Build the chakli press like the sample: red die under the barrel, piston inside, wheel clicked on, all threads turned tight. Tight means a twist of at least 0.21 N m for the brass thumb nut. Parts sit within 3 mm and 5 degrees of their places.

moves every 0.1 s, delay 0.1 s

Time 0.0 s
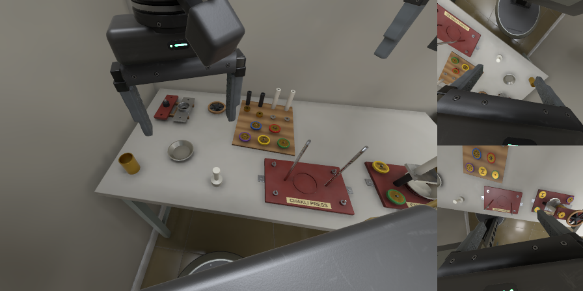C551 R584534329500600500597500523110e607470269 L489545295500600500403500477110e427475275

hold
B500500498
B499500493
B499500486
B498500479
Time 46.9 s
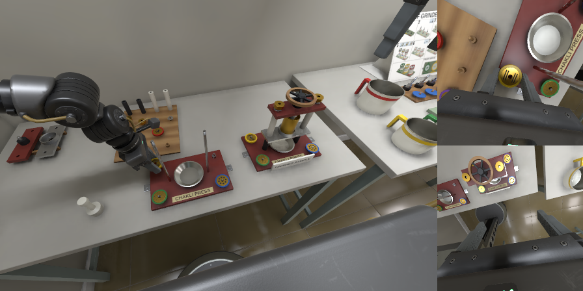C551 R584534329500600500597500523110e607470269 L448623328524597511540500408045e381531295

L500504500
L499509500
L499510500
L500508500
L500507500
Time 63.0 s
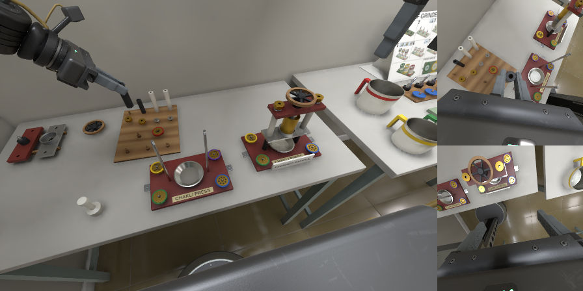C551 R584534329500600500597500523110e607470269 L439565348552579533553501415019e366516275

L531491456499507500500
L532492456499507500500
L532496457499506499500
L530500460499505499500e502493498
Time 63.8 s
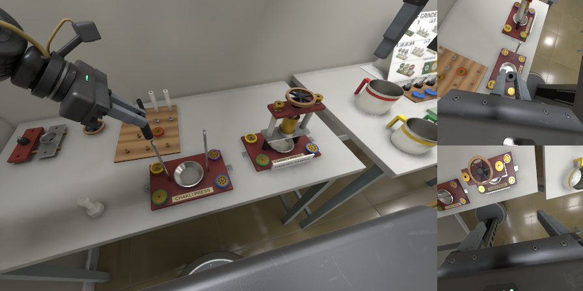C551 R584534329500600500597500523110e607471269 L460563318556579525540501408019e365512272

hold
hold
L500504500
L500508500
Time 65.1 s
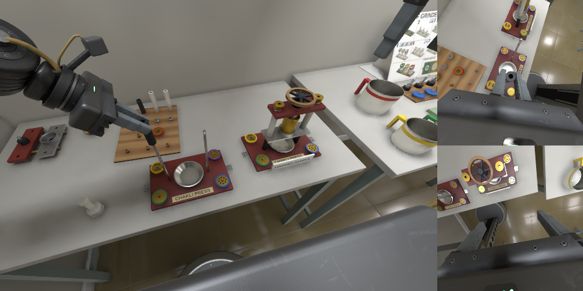C551 R584534329500600500597500523110e607471269 L460568318556579525540500408019e365514273

L500527500
L500532500
L500534500e498519508
L500534500e498519507
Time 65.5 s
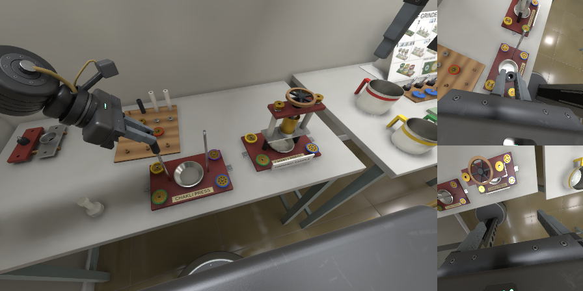C551 R584534329500600500597500523110e607471269 L460577318556579525540500408019e364521276

L500534500e497521507
L500534499
L500534500
L500534500
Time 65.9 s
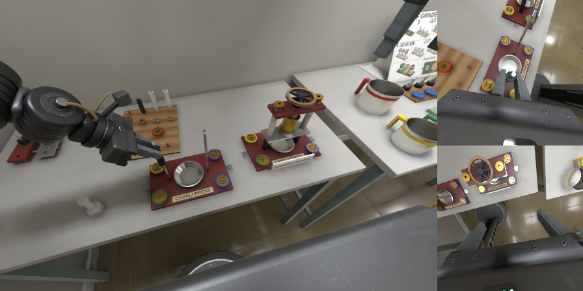C551 R584534329500600500597500523110e607470269 L460593318556579525540500408019e363530280

L500534500
L500533500
L500531500
L500526500e500517502
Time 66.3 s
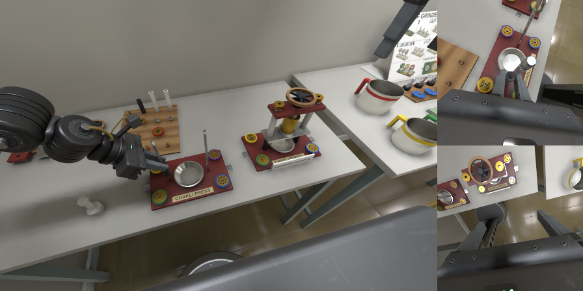C551 R584534329500600500597500523110e607470269 L460608318556579524540500408019e363542282

L500519500
L500511500
L500505500
hold
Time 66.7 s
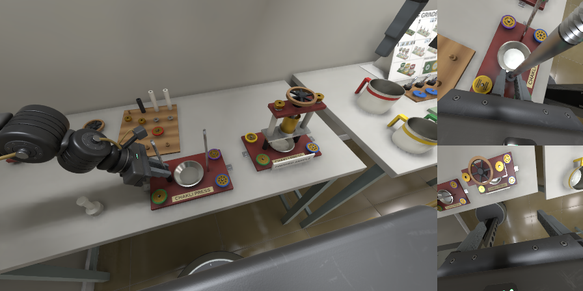C551 R584534329500600500597500523110e606470269 L460616318556579525540500408019e364547283

hold
hold
L500500500500500500513
hold
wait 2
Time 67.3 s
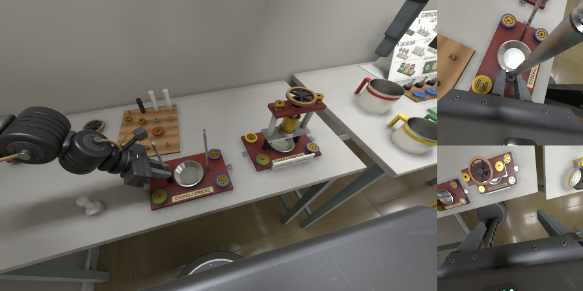C551 R584534329500600500597500523110e606470269 L460617318556579525540500408021e363547283

hold
hold
L500495499
L500487499
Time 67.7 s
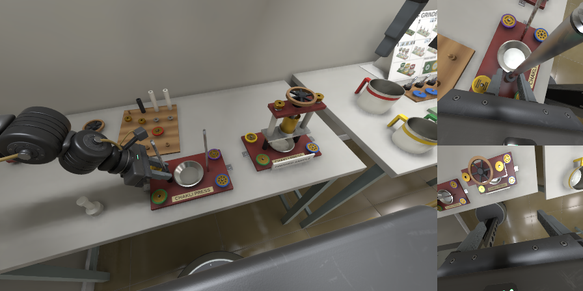C551 R584534329500600500597500523110e606470269 L460617318556579525540500408032e363547283

L500473500
L500459500
L500449500
L500444500e501457490
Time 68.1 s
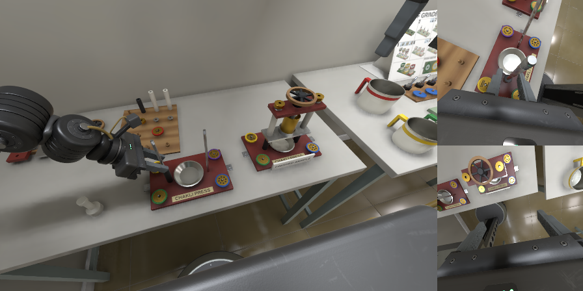C551 R584534329500600500597500523110e606470269 L460603318556579525540500408032e363540282

L500443501e502458489
L499444504499499500500e501461487
L493451514499497500500
L485462529500496500500
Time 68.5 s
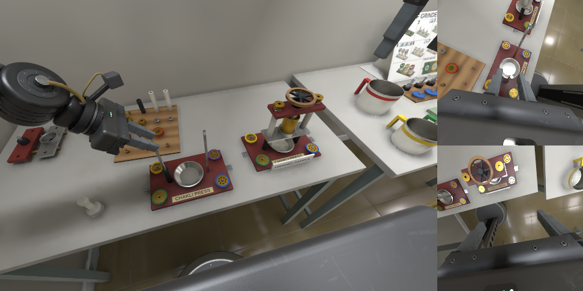C551 R584534329500600500597500523110e607471269 L459580319556579525541500409032e364523277

L478473542500494500500
L475485548500493500500
L474494551500493500506e506499507
L474499552501492500500e508501510
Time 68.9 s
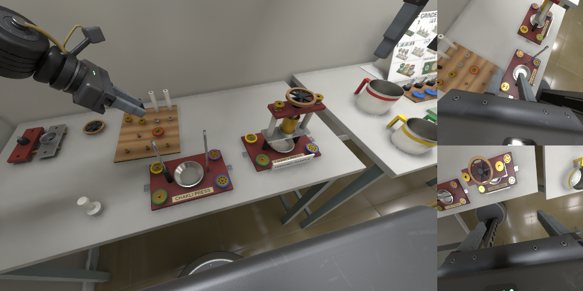C551 R584534329500600500597500523110e607470269 L450569337554579530549499413032e365518276

L473503552501491500500e509503512
L473507551501491500500
L473510552501491500500
L474513551501491500500
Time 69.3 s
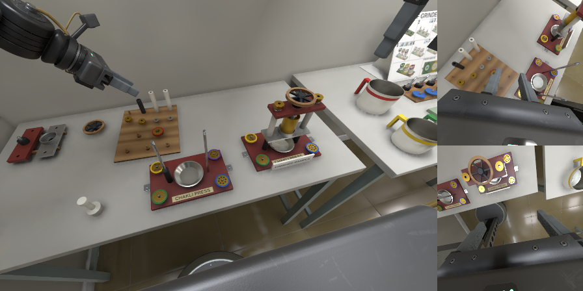C551 R584534329500600500597500523110e607470269 L439570359550579536559499419038e369519281

L474516550500491501500
L474518550500491501500
L475521549501491501500
L475525548501491500500
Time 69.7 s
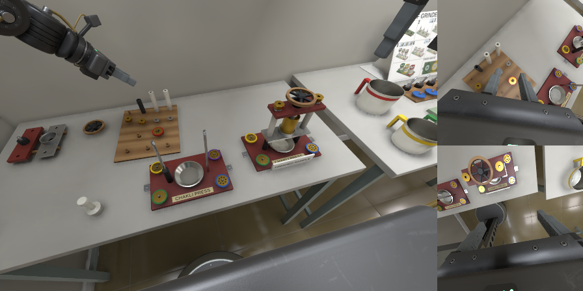C551 R584534329500600500597500523110e607470269 L428577381545579542569499428038e377522290

L476529546501492500500
L477534543501492501500
L480539537501493501500
L486541528500494501500
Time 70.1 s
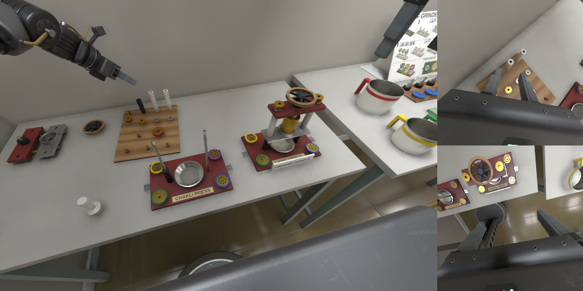C551 R584534329500600500597500523110e607470269 L419589400540579547577499436038e390531301

L491536518500495501500
L496526509
L498515502
L499506500501499500500
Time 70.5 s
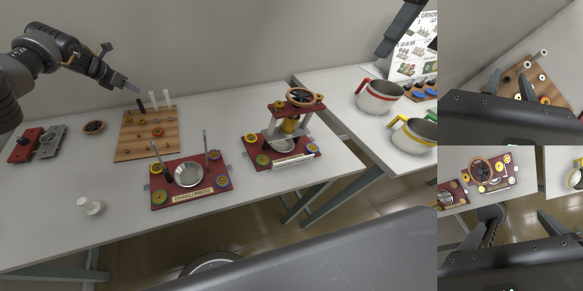C551 R584534329500600500597500523110e607470269 L415602406537579549580500440038e400542307

hold
hold
hold
L501510499
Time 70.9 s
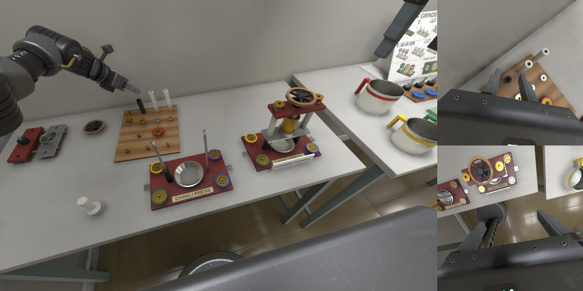C551 R584534329500600500597500523110e607470269 L415603406537579550580500441038e399543307

L501521498
L500530499
L500531500
L501524500
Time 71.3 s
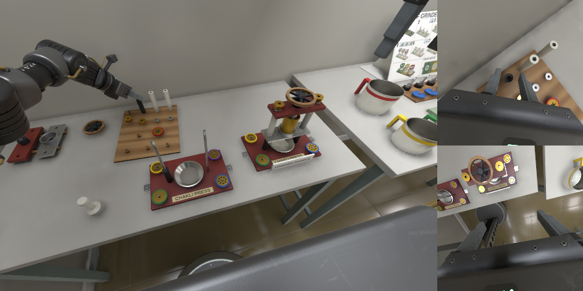C551 R584534329500600500597500523110e607470269 L415613406537579550580500441038e399547307

L500514500
hold
L500501500
L500500500500500500473
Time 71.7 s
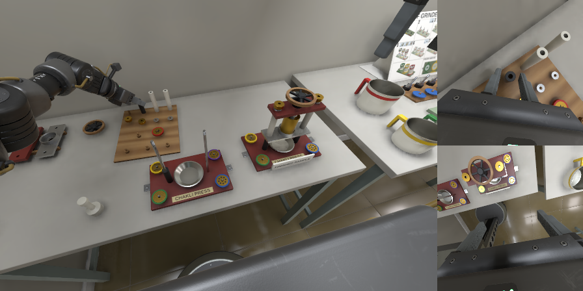C551 R584534329500600500597500523110e607470269 L415618406537579550580500441038e399552308

hold
hold
hold
hold
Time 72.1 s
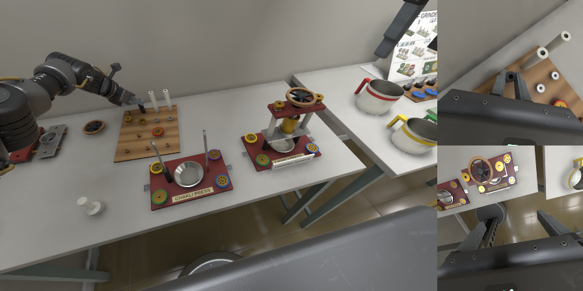C551 R584534329500600500597500523110e607470269 L415618406537579549580500441019e400552308

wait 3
L500491500
L500482500
L500473499
L502467497
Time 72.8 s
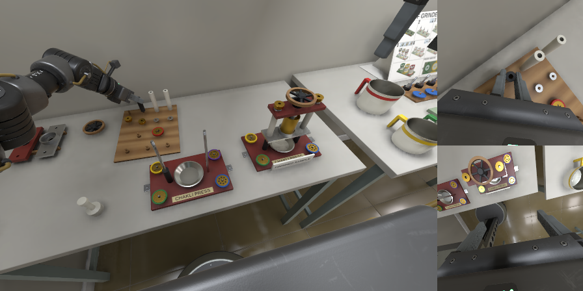C551 R584534329500600500597500523110e607470269 L415615406537579550580500441019e399550307

L508458491500499500500
L516453484
L522454477499499500500
L527459471499498500500
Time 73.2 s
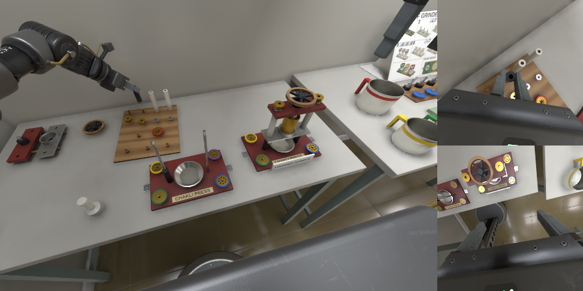C551 R584534329500600500597500523110e607470269 L419598402536579550581500442019e392538303

L531465468500498500500
L533469467500498500500
L535473465499498499500
L536475464499498499500
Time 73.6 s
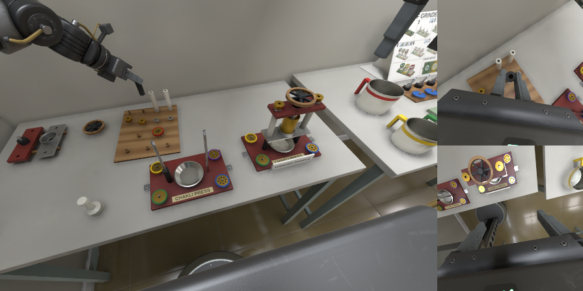C551 R584534329500600500597500523110e607470269 L431582389534579552583501444019e383527296

L537478463499498500500e498480491
L537479462499498500500e502479493
L538481462499498500500e506480495
L538483462500497500500
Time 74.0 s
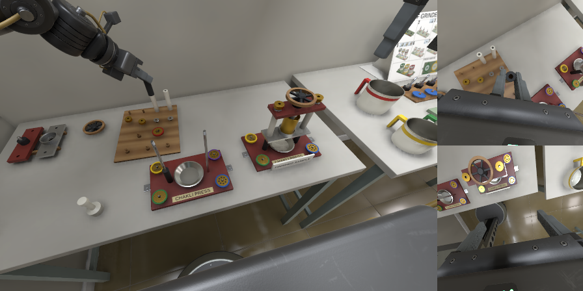C551 R584534329500600500597500523110e607470269 L446572373532579552585500447019e382519292

L538485462500497500500
L539486461499498500500
L539488461499498500500
L538489461499498500500
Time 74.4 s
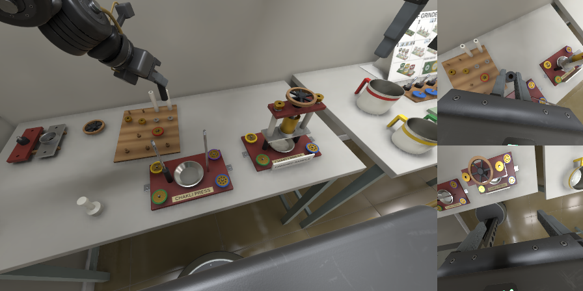C551 R584534329500600500597500523110e607470269 L463565356530579554587500451019e388510291

L539491460499498500500e529474501
L539493460500498500500e534473500
L538497462500498500500
L536501463
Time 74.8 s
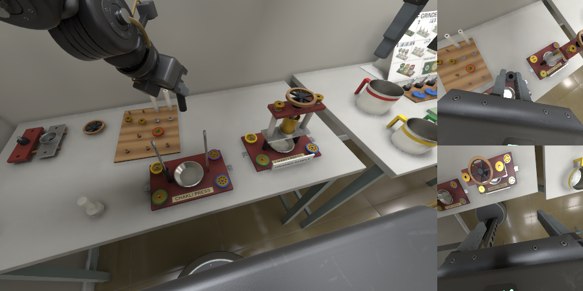C551 R584534329500600500597500523110e607470269 L479561339528579555589500454019e400500292

L527506473499499500500
L516509484
L507507493
L501503498500500499500
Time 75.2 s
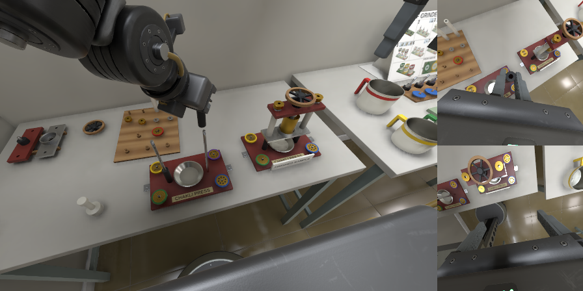C551 R584534329500600500597500523110e606470269 L490563327527579555589500455019e413495293

hold
hold
L500503500
L500508500
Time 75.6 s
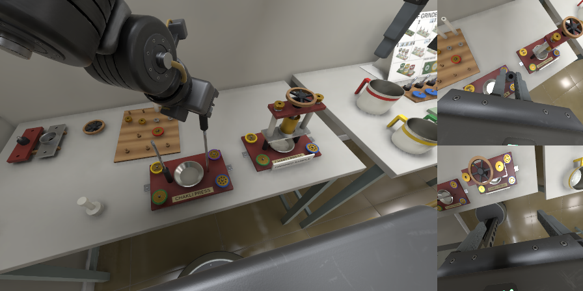C551 R584534329500600500597500523110e607470269 L491564327528579555589500455019e413495293

L500509500
L500508500
hold
hold
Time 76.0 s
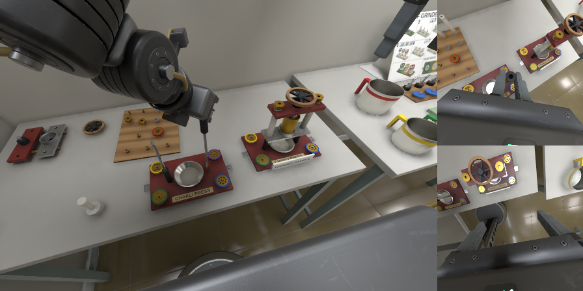C551 R584534329500600500597500523110e607470269 L491567327528579555589500455019e414497294

L500500500
hold
L500502500
L500509500
L500517499
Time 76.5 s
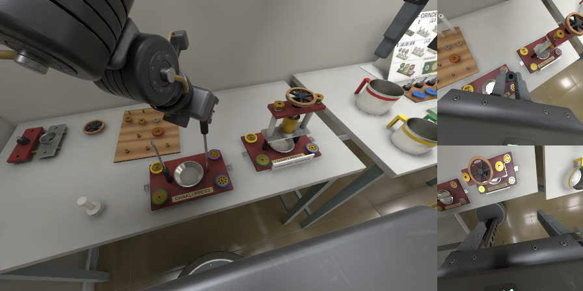C551 R584534329500600500597500523110e607470269 L491568327528579555589500455019e414497295

L500526500
L500532500
L499535500e507519513
L500534499e508520513
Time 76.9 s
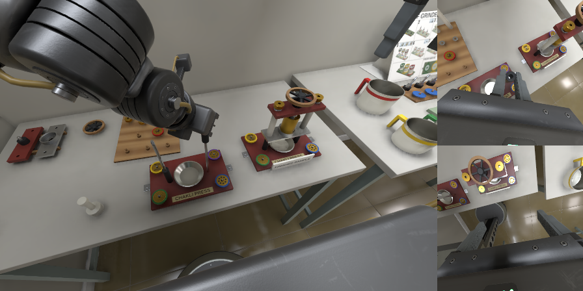C551 R584534329500600500597500523110e607470269 L491578327528579555589500455019e416504300

L500534499e508523513
L499535500
L500534500
L500534500
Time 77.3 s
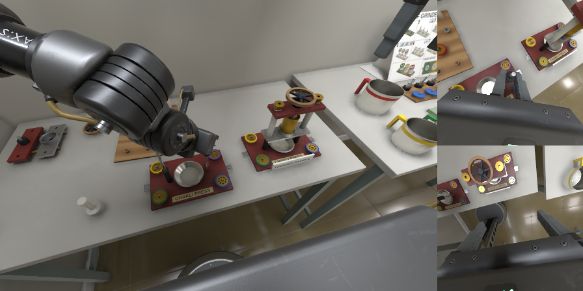C551 R584534329500600500597500523110e607470269 L491591327528579555589500455019e419513305

L500533500
L500533499
L500531499
L500526500
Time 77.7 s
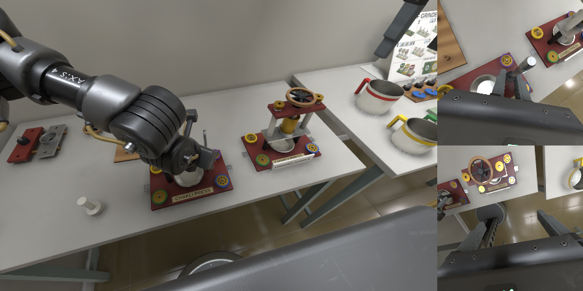C551 R584534329500600500597500523110e607470269 L491608327528579555589500455019e421526310

L500518500
L500512499
L500506499
hold
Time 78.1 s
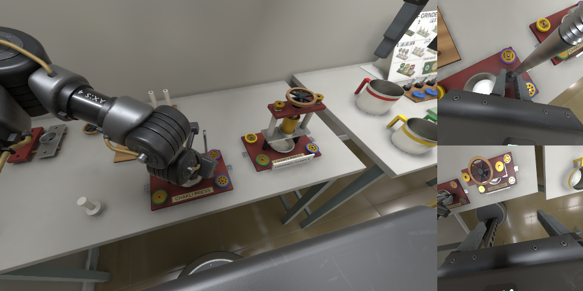C551 R584534329500600500597500523110e607470269 L491617327528579555589500455019e422535312

hold
L500500500500500500513
hold
hold
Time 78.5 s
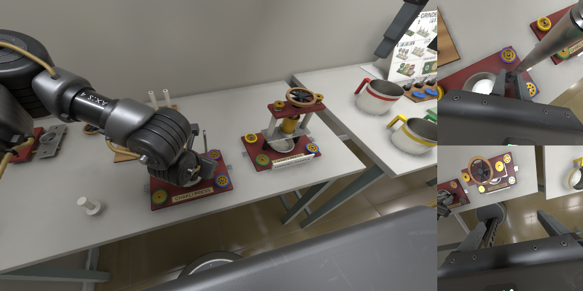C551 R584534329500600500597500523110e607470269 L491617327528579555589500455027e422535312

hold
L499498500
L499491500
L500481500
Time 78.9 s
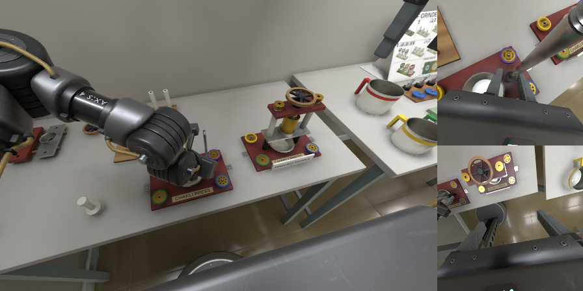C551 R584534329500600500597500523110e607470269 L491617327528579555589500455032e422535312

L501467500
L500454500e497456487
L500447499e494451483
L499445500500500500540e492454480
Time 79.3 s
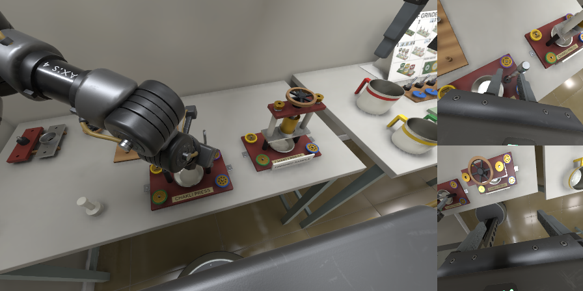C551 R584534329500600500597500523110e606470269 L491601327528579555589500455032e421522309

L498445500499499501500
L494446501498499501500
L483450502497497501500
L470457503496496501500
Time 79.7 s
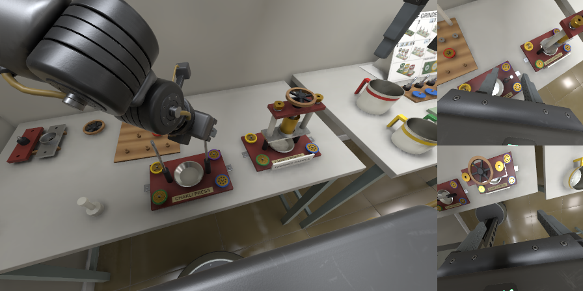C551 R584534329500600500597500523110e607470269 L490580327526580554590500456049e416504300

L458468504496495502500e462478471
L450476506495495502500e460480467
L447484506495494502500e459491471
L445488505495494502500e460500476
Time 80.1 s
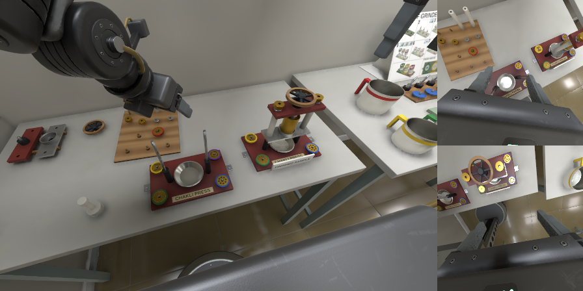C551 R584534329500600500597500523110e607470269 L471564329520584550593500463072e400494287

L444493506494493502500e462505478
L444496506493493502500e469501476
L443499506493493502500e473498474
L444499505493493502500e476501478
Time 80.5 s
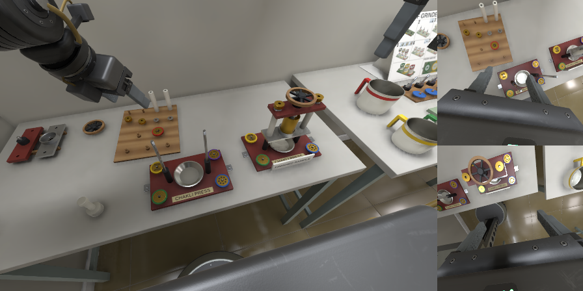C551 R584534329500600500597500523110e607471269 L446561332513589544596499473072e384495277

L444502504493492502500e478505482
L444505505493492502500e484501482
L444506506493492502500e487501484
L445506505493492502500e490500487
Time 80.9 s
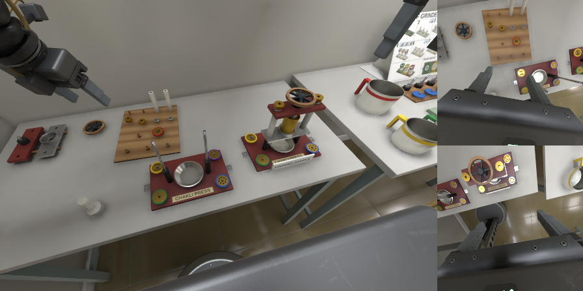C551 R584534329500600500597500523110e607470269 L422563334506593535599499484072e374495268

L446508504493493501500e493499490
L445510505493492501500e493503494
L446512505493492501500e494508500
L445514505493493501500e495509504
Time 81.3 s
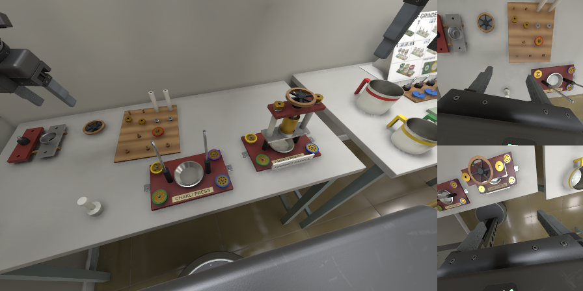C551 R584534329500600500597500523110e607470269 L398567337502597525600499495072e370496264

L446515505493493501500
L446517505493492500500
L449519505494493500500
L449522505494493500500
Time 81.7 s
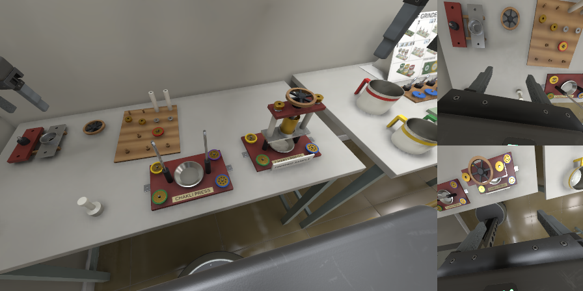C551 R584534329500600500597500523110e607471269 L375574339500599515600499506072e368501266

L451525504494494500500
L453529505494494500500
L457533505495494500500
L461537504495495500500
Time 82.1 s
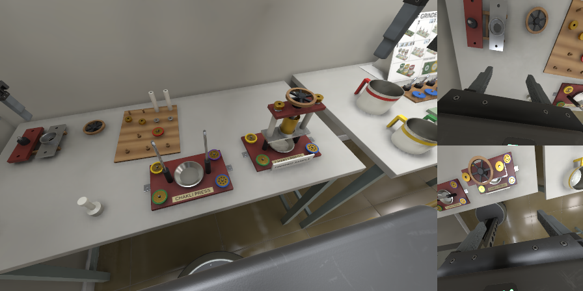C551 R584534329500600500597500523110e607471269 L354585341500600506599499516072e370509275

L472538503496496500500
L483536502497497500500
L492526501
L497514500499499501500
